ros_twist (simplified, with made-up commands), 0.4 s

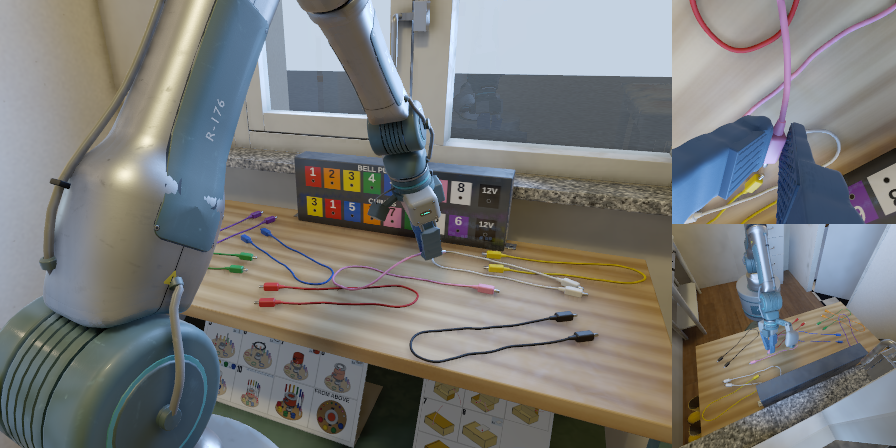R 624 72 69, 36 -5 -93, 62 76 20, 10. Base. Camera -60 -317 460, 68 61 -40, 66 -75 -3

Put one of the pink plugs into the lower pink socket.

twist: {linear: {x: 0.034, y: 0.166, z: 0.009}, angular: {x: -0.07, y: 0.02, z: 1.13}}
gripper: {position: 0.000}
cmd_vel: {linear: {x: 0.000, y: 0.000}, angular: {z: 0.000}}
